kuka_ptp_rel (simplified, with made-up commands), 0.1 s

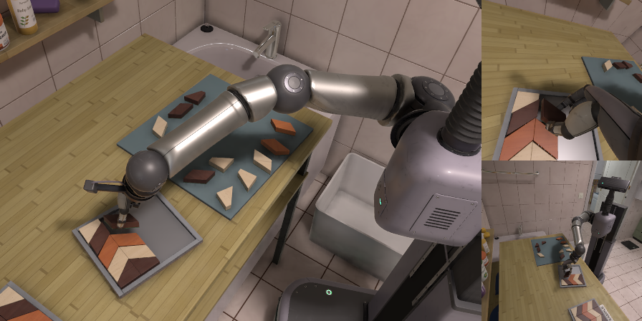R joints 102 -9 59 48 -83 -74 136, 620 93 851, 19 38 -91, 30 -90 -31, 16, tips 13 18 105, 13 55 105, 6 38 52, -9 36 47. Torso joints 686. Base. Camera 350 564 1618, 6 -66 -75, -98 -18 8

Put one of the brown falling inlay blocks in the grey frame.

GRIP(0.2)
